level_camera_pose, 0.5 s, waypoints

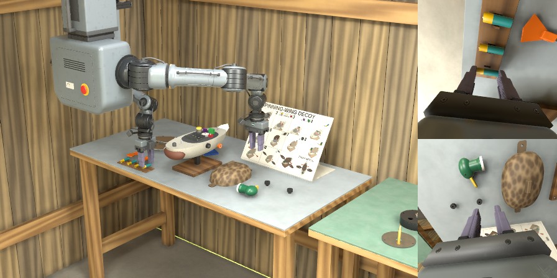R 196 959 2585, 0 100 0, -74 0 67, 33. L -306 1104 2777, 0 100 0, 65 0 76, 48. Base. Camera 1941, 0 34 94, 100 1 0
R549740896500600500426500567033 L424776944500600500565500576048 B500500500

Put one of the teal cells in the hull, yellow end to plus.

L427753944500600500596500529038
